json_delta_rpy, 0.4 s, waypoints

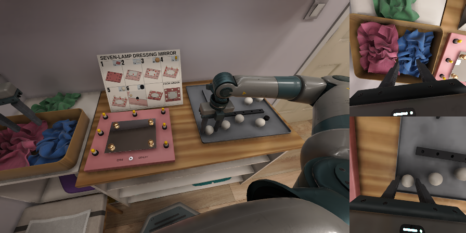R 434 -310 33, 0 0 -100, -20 -98 0, 55. L 611 412 156, 0 0 -100, 12 -99 0, 60. Base. Head -19 49. Camera 128 -25 572, 62 -21 -76, -33 -95 0

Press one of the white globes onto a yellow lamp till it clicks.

{"right": {"position": {"x": 0.6, "y": 0.4, "z": -0.1}, "grip": 0.25}, "left": {"position": {"x": 0.1, "y": -0.1, "z": 0.0}, "rotation": {"roll": -0.1, "pitch": 0.0, "yaw": 0.0}}}
